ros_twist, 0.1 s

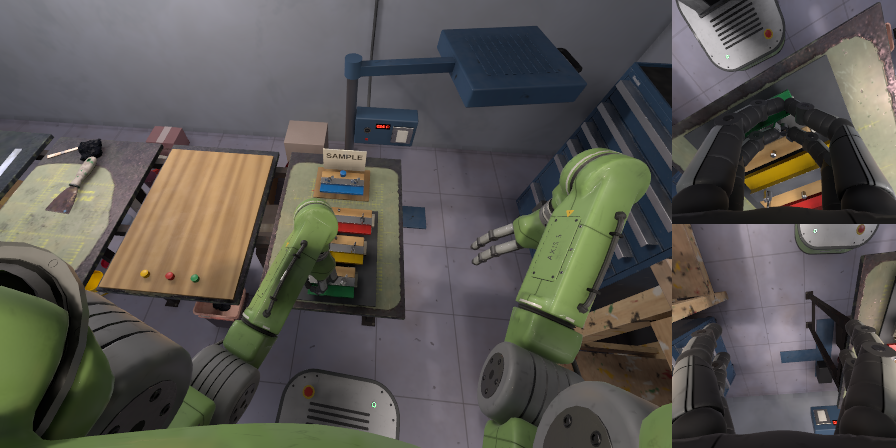R 434 -311 204, 0 0 -100, 0 100 0, 126, tips 18 -74 147, 18 74 147, -18 74 147, -18 -74 147. L 368 112 53, -9 4 -100, 44 90 0, 0, tips 18 6 146, 18 -7 146, -18 -12 145, -18 12 146. Base. Camera 100 11 781, 52 9 -85, 17 -99 0

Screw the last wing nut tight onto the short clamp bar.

right_twist: {linear: {x: 0.000, y: 0.000, z: 0.000}, angular: {x: 0.00, y: 0.00, z: 0.00}}
right_gripper: {position: 0.126}
right_thumb: {thumb_x: 0.000, thumb_y: 0.000, thumb_z: 0.000}
right_index: {index_x: 0.000, index_y: 0.000, index_z: 0.000}
right_middle: {middle_x: 0.000, middle_y: 0.000, middle_z: 0.000}
right_ring: {ring_x: 0.000, ring_y: 0.000, ring_z: 0.000}
left_twist: {linear: {x: 0.011, y: 0.015, z: 0.004}, angular: {x: -0.03, y: 0.00, z: -1.04}}
left_gripper: {position: 0.000}
left_thumb: {thumb_x: 0.000, thumb_y: 0.000, thumb_z: 0.000}
left_index: {index_x: 0.000, index_y: 0.000, index_z: 0.000}
left_middle: {middle_x: 0.000, middle_y: 0.000, middle_z: 0.000}
left_ring: {ring_x: 0.000, ring_y: 0.000, ring_z: 0.000}
cmd_vel: {linear: {x: 0.000, y: 0.000}, angular: {z: 0.00}}
